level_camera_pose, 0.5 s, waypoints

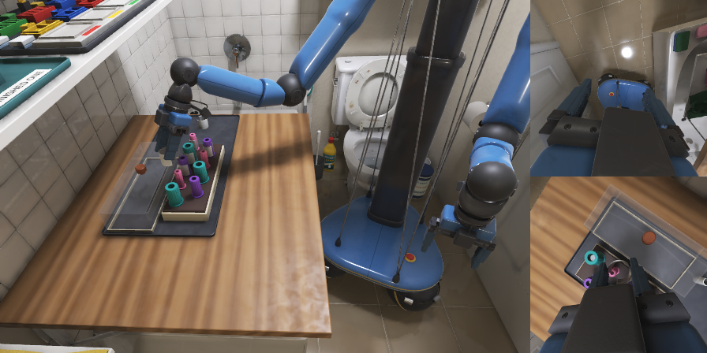R -301 514 708, -37 86 -34, -68 0 74, 41. L 401 629 432, 0 100 0, -89 0 46, 94. Camera 683, -3 66 75, 100 4 0
R425629427463586466432500574041 L600657358500600500411500546094

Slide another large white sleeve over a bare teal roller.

R429631408472586458417500556038 L600657358500600500410500544094
